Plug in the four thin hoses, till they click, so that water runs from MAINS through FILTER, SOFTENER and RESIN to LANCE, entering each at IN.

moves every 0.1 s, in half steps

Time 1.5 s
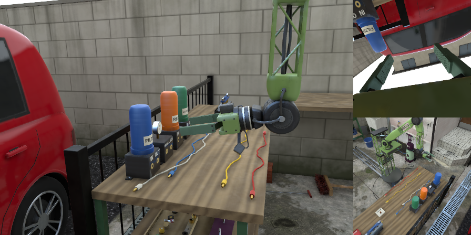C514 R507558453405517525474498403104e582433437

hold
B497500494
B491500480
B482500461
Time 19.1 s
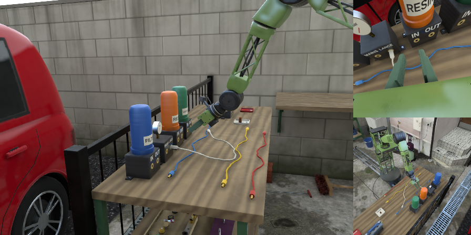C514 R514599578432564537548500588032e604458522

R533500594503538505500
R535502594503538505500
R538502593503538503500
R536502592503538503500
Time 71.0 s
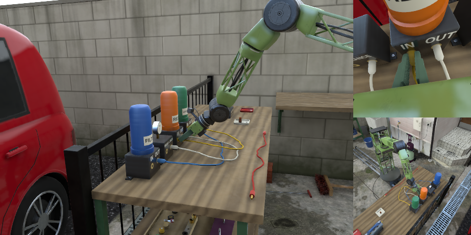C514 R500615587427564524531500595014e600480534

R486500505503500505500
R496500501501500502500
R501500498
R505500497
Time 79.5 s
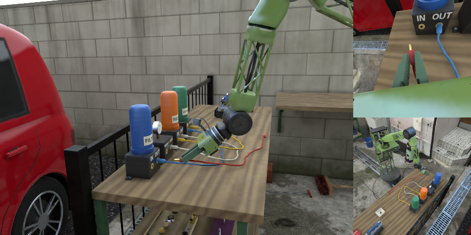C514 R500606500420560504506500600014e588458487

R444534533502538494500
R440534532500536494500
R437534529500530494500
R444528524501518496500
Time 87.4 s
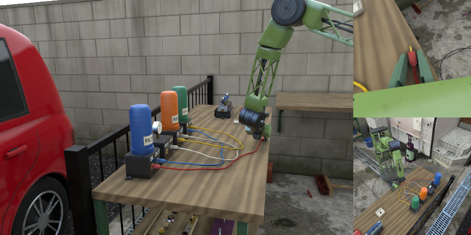C514 R608624609542563565584500446025e610474544

hold
R500500500500500500490
R500500500500500500475
hold
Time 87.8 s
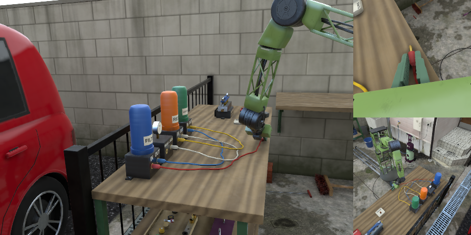C514 R608624609542563565584500446015e610475544

hold
hold
hold
hold
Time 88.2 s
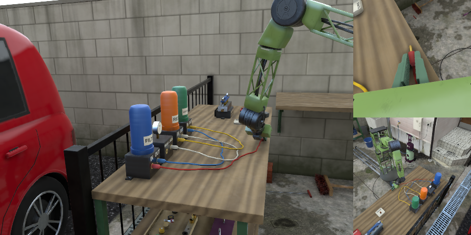C514 R608624609542563565584500446014e610475544

hold
R497472497
R487442493500496500500
R468422481502486499500
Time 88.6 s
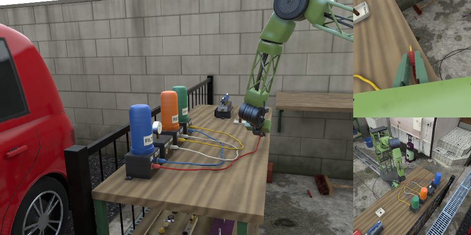C514 R607618609541563566585500447014e611469541

R449424472505476497500
R436438462505468497500
R430456459504462499500
R424470457504460499500
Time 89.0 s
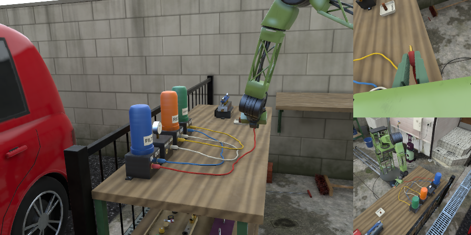C514 R592604600523560577596500471014e610458530

R422478457504460499500
R423482455504462499500
R423486455502462501500
R422490452502460501500
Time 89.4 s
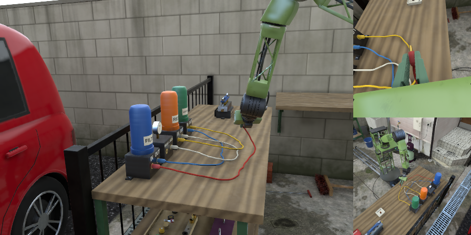C514 R578600592504558581600500496014e606454520

R422490452502460501500
R422494452502460501500
R422496452500460500500
R420498450500460500500
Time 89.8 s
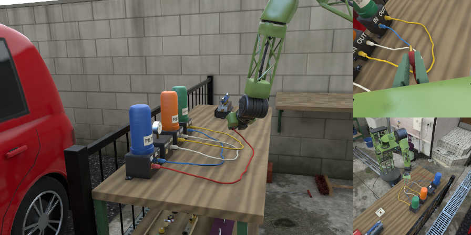C514 R559599580477557579596499529014e603452514

R420498450499460502500
R420502450498460501500
R422504450498460499500
R422508450498460499500
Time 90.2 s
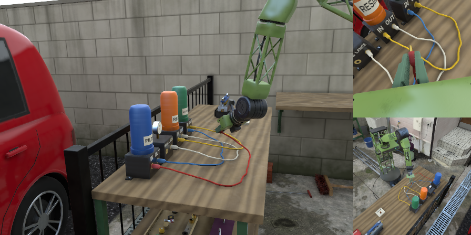C514 R544599570457558570585499552014e601452510

R422512450498460499500
R422514450498460499500
R425518449498460499500
R426522451496460499500
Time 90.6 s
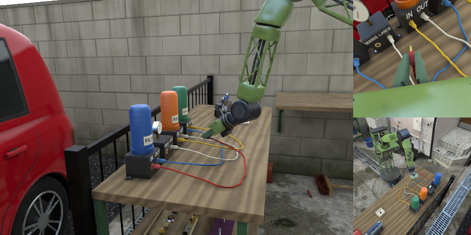C514 R525603558438559552564499577014e598456508

R426526451497460497500
R425528455497462497500
R422530457497462495500
R417534468497466495500
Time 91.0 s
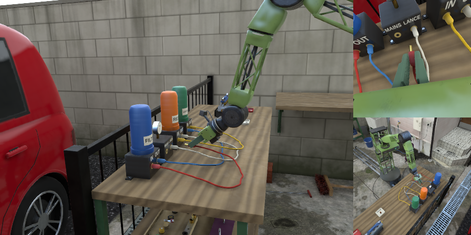C514 R508609548428562531539499592014e594462508

R417534478497474497500
R430530492499486498500
R450520503
R474508504
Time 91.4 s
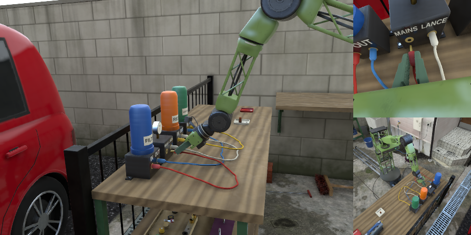C514 R495615546427564524531500595014e589471508

R491502502
hold
hold
hold
R491500504
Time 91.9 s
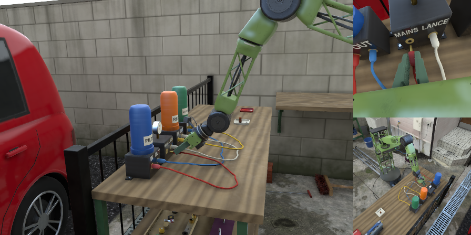C514 R495615546427563524531500595014e589471508

R484502506
R481502508498498499500
R484500506
R484500506500500500500
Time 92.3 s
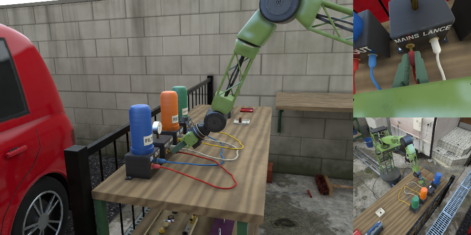C514 R492615547427564523530500595014e588473509

R480500505
R478500506501500502500
R475500508501500504500
R475500508
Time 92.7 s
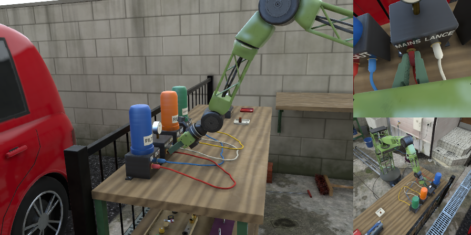C514 R488615548426564523530500595014e587475509

R470500511501500504500
hold
R477500508503500505500
hold
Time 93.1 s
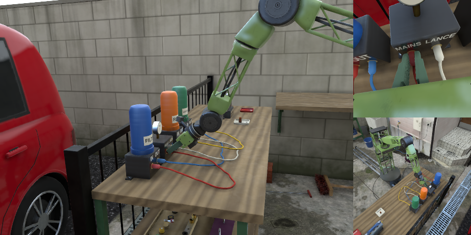C514 R487615549427564523531500595014e587475508

hold
R486500505501500504500
R495500503501500502500
R502500501
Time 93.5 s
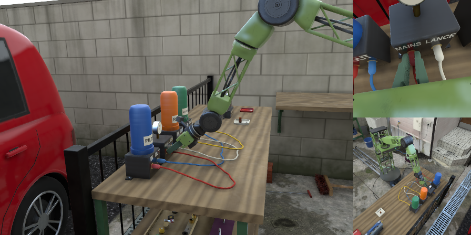C514 R487615549427564524531500595014e587475508

R507500498
R507500498500500500500
hold
hold
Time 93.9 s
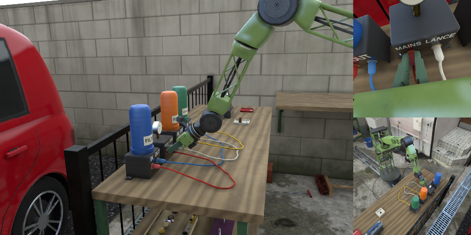C514 R487615549426563524531500595014e587475508

R507500498500500500518
hold
hold
hold
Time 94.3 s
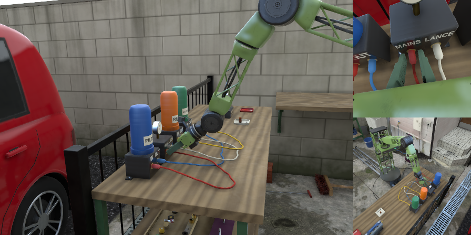C514 R488615548426563524531500595032e587475508

R502498499
R515482498
R532462496
R551446495
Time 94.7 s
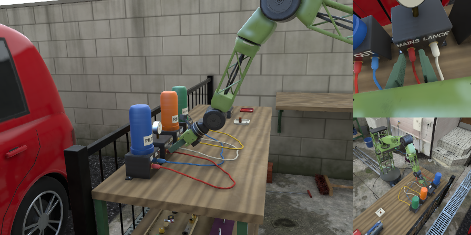C514 R492611548426563524531500595032e589470508

R563440496501500502500
R575442497501500504500
R581446499501500504540
R583448499501500504540
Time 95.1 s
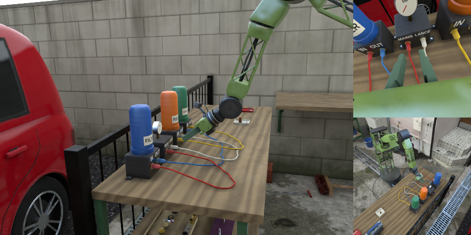C514 R505600547425561525531500595032e599455509

R581452499501500502540
R572460501501500502540
R562466502499500502540
R545476502499500502532
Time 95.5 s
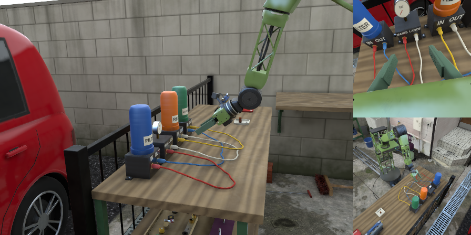C514 R523589547423559525531500595086e608444510

R531484500
R515494500
hold
hold
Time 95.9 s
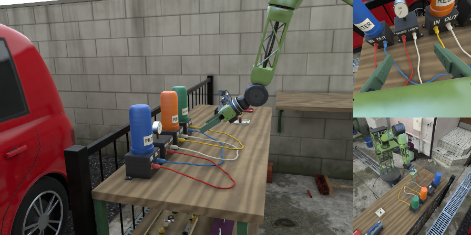C514 R527587547423558525531500595104e610441511

hold
hold
hold
hold
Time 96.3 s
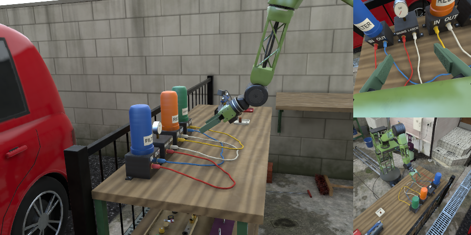C514 R527587547423558525531500595104e610442511

hold
hold
hold
hold
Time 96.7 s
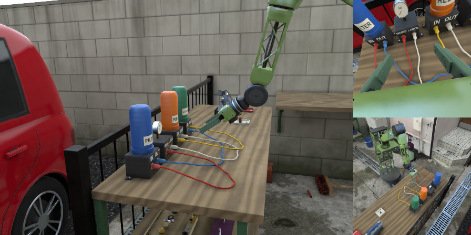C514 R527587547423558525531500595104e610442511

done
